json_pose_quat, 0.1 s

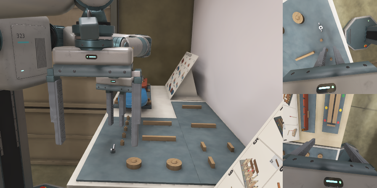R 642 -420 176, 0 0 -100, -96 -28 0, 128. L 526 -70 65, -1 1 -100, -100 -1 1, 29. Base. Camera 837 -777 360, -29 93 -24, 95 30 2
{"right": {"position": [0.642, -0.420, 0.176], "rotation": [0.001, -0.798, 0.602, -0.001], "gripper": 0.128}, "left": {"position": [0.526, -0.070, 0.065], "rotation": [0.000, 0.710, -0.704, -0.006], "gripper": 0.029}, "base": [0.000, 0.000, 0.000]}

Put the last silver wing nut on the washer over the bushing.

{"right": {"rotation": [0.000, -0.798, 0.602, -0.002]}, "left": {"position": [0.546, -0.138, 0.060], "rotation": [-0.002, 0.742, -0.671, -0.001]}}
